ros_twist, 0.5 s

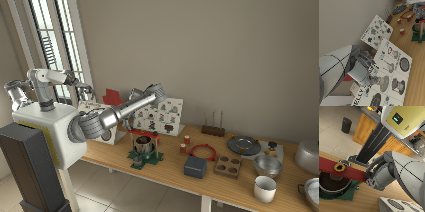R 519 -123 220, 0 -1 -100, -97 23 0, 17, tips 15 31 133, 32 66 135, 7 64 134, -11 46 60. L 606 311 342, 0 0 -100, -78 63 0, 42, tips 14 -22 134, 25 -80 135, 7 -80 135, -11 -43 71. Base. Camera -560 -940 995, 80 43 -43, 44 -89 -6

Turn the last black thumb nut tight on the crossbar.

right_twist: {linear: {x: 0.002, y: -0.001, z: 0.000}, angular: {x: 0.02, y: 0.00, z: -1.10}}
right_gripper: {position: 0.000}
right_thumb: {thumb_x: 0.004, thumb_y: 0.002, thumb_z: -0.001}
right_index: {index_x: 0.002, index_y: 0.004, index_z: 0.001}
right_middle: {middle_x: -0.001, middle_y: -0.002, middle_z: -0.001}
right_ring: {ring_x: 0.000, ring_y: 0.000, ring_z: 0.000}
left_twist: {linear: {x: 0.000, y: -0.002, z: 0.001}, angular: {x: 0.00, y: 0.00, z: 0.00}}
left_gripper: {position: 0.042}
left_thumb: {thumb_x: 0.000, thumb_y: 0.000, thumb_z: 0.000}
left_index: {index_x: 0.000, index_y: 0.000, index_z: 0.000}
left_middle: {middle_x: 0.000, middle_y: 0.000, middle_z: 0.000}
left_ring: {ring_x: 0.000, ring_y: 0.000, ring_z: 0.000}
cmd_vel: {linear: {x: 0.000, y: 0.000}, angular: {z: 0.000}}
